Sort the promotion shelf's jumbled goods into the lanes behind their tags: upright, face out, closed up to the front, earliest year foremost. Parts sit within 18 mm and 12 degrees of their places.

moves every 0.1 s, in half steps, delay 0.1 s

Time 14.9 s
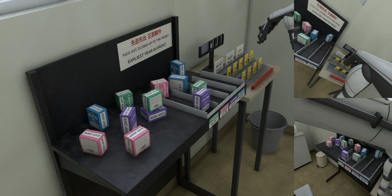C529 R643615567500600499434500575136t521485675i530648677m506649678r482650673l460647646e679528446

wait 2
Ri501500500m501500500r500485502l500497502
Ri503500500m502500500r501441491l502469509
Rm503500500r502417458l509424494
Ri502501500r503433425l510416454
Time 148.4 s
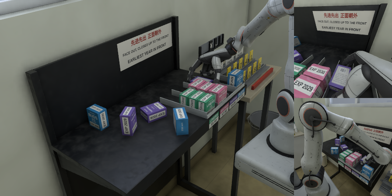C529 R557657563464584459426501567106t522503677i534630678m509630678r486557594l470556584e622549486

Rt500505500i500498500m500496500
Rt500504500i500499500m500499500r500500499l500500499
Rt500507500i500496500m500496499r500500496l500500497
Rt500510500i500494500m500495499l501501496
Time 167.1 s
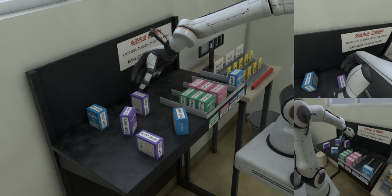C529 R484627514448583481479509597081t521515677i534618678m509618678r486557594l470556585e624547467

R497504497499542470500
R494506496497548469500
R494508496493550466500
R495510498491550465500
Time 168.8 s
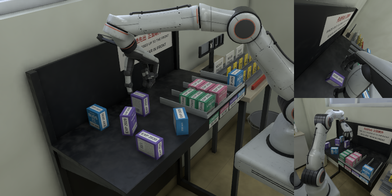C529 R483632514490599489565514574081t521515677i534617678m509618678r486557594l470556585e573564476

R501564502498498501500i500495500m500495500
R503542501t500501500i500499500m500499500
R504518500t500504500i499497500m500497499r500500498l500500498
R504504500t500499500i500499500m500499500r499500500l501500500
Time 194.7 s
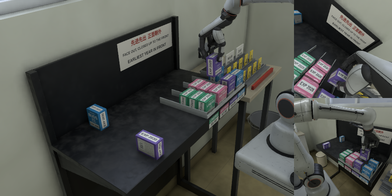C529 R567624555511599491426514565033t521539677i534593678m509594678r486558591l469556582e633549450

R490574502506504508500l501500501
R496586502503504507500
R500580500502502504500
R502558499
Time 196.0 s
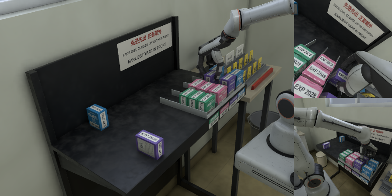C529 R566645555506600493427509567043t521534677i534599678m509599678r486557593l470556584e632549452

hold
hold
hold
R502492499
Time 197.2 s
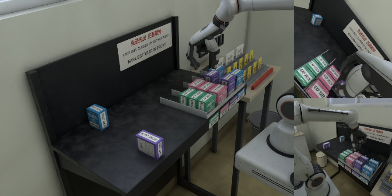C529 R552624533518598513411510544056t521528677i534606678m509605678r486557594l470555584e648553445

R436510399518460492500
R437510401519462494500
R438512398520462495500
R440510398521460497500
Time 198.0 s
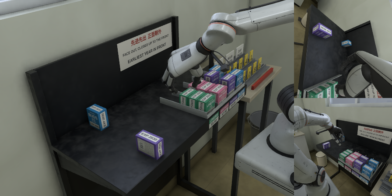C529 R525628492504584555401511491056t521528677i534606678m509605678r486557594l470555584e657553468

R434516385525454506500
R434518385524454509500
R436516384523454512500
R438516388522454514500
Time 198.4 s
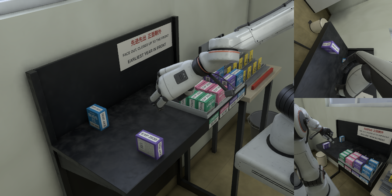C529 R510630468480570568408511462056t521528677i534606678m509605678r486557594l470555584e645550474

R438518388521452517500
R442528397518456516500
R453542416514462516500
R469542442509472511500
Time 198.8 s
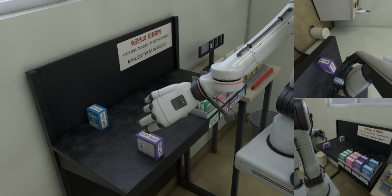C529 R496635447453556568422509438057t521528677i534606678m509605678r486557594l470555584e632548470

R488522475
R499504494499494503500
hold
R501500502
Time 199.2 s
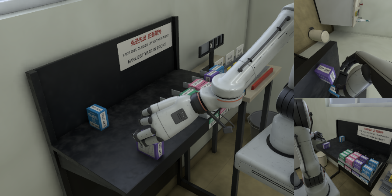C529 R494638443447554566426508433057t521528677i534606678m509605678r486557594l470555584e630547469

hold
hold
hold
R501500502
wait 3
R508526507500498500500t500496500i500504500m500504500
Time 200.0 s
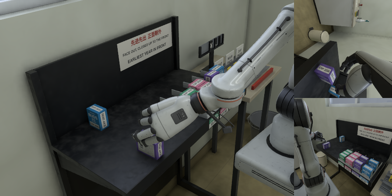C529 R494638443447554565426508433057t521528677i534606678m509605678r486557594l470555584e630547469

R511554515t500494500i500506500m500506500
R510570513
R504568505i500502500
R503554501
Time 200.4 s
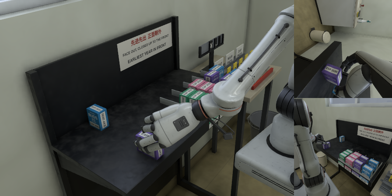C529 R495649445446554565427508433068t521522677i534611678m509611678r486557594l470555584e625547466

R503534501
R503514501
R501504502
hold
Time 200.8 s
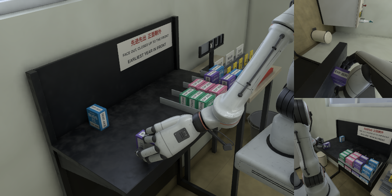C529 R495656445446554565427508433068t521522677i534611678m509611678r486557594l470555584e621547465

hold
Rt500504500i500497500m500496500
Rt500510500i500492500m500491500
Rt500513500i500488500m500487500
Rt500512500i500488500m500487500
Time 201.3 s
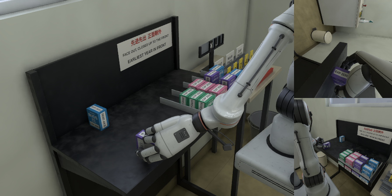C529 R495656445446554565427508433055t521529677i534606678m509605678r486557594l470555584e621547465

Rt500504499i500494500m500494499
Rt500504499i500495500m500496499
Rt500502499i500499500
Rt501506499i500498499m499496499r500500498l501501498
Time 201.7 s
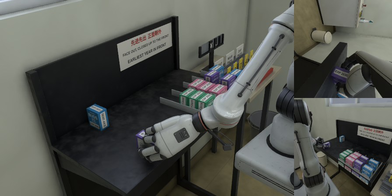C529 R495656445446554565427508433040t521535676i534596678m509596678r486557594l470555584e621547465

Rt501510498i499496499m499494498r500500496l501501496
Rr500500496
R502492504r500500496l501501496
R502462508497502499500t500508499m500495499r500500496l501501497
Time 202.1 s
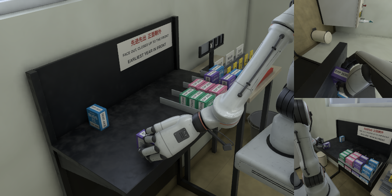C529 R495656445446554565427508433035t522539676i533595678m509594677r486557590l470556581e622547465

R502432519496506495500r500501496l501501497
R502426539491512491500i500496499r500501496l500501497
R501434559488516488500t500508498i500495499m500495498r500501496l500501497
R500452577484522485500r499501496l500501497
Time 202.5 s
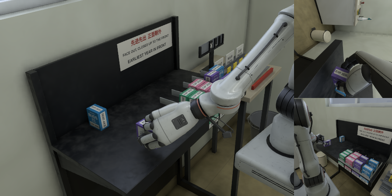C529 R496643451453559566423509437032t522540676i533595678m509593678r486558584l470558576e632548470

R501468590481528482500r499501497l500501497
R502478596478530481500m500495499r499502498
R503480602476532482500r500502498
R504482610473534484500
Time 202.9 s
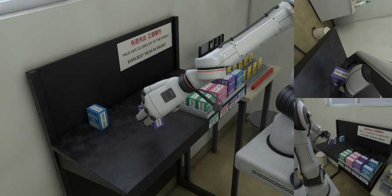C529 R497638470474574562413511451031t522541676i533594678m509592678r486559581l469559573e634548468

R507482622470536483500r500502499l500500499
R509482630467538484500t500506499
R516482631466540487500
R528482633464540488500
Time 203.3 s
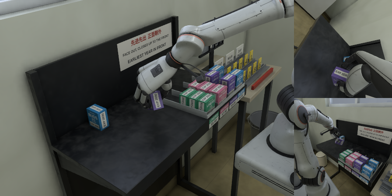C529 R499635495499589546405513473031t522541676i533594678m509592678r486561580l469559572e628547466

R541482629463540491500t500506499
R552482624463542495500t500505499i500497500
R562484621462542498500m500497499
R568484621462542500500t500504499l501500501
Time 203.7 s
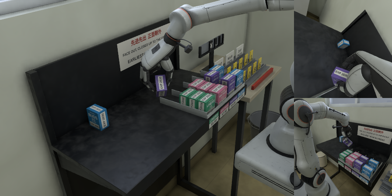C529 R510631523514598510401514502031t522540676i534594678m509592678r486561580l469559572e622547469

R571486617461542502500t500503499i500498499r500499501l501500502
R576488613462542504500t500502500m500498500r500499503l501499503
R583490609463542506500t500502500i500499500r500498504l501499504
R590490602463540510500t500504500i500498500m499497499l501499503
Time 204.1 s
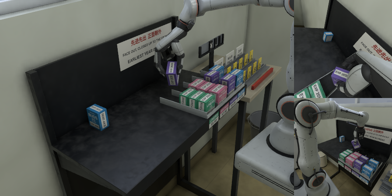C529 R523628544509598481404514525032t521539676i534593678m509592678r486560582l469558574e617548477

R597490597465538514500
R601496590467538515500t500503500r500500501
R600516584470536516500r500499502l501499502
R585542571475532513500t500502500i500499500r500499503l501499503
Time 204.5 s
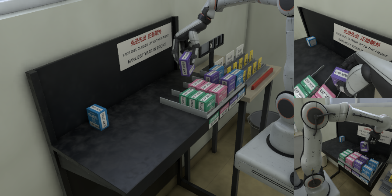C529 R542626563488589456413512548032t521539677i534593678m509591678r486559585l470557577e618550486

R556570545484520507500m500498500r500499503
R526572519493510503500r500499503l500500502
R508546503r500500503l500500502
hold
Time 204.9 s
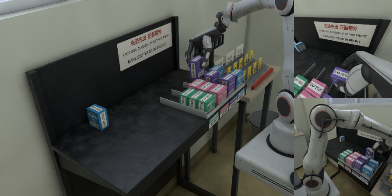C529 R552638572475582449420512558032t521539677i534593678m509592679r486558589l470556580e619552494

Ri500498500r500500502l501499502
R500498496
hold
Rm500497499
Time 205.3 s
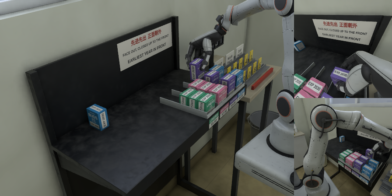C529 R552639572476583449420512558032t521539677i534593679m509591679r486558591l470555582e619552493

R500498496r500500501l500500501
hold
hold
hold
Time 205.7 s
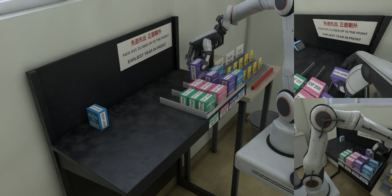C529 R551639572476583450420513558032t521538677i534593679m509591679r486558592l470555583e619551493

R497526493497500508500
R495552489495500513500
R496554491494500511500
R500536496
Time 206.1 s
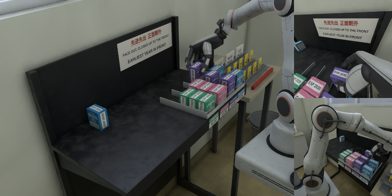C529 R550646570472580447419509558032t522538677i534593678m509590678r486558592l470555583e619553497

R502518499
hold
R504502500502500499500
hold
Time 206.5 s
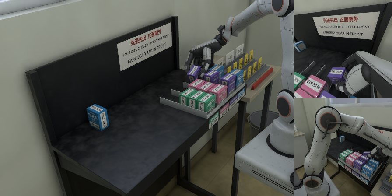C529 R550648570471579447419508558032t524538677i534592678m509590678r486558592l470555583e619553497

hold
R503476501
R503454501
R503460501
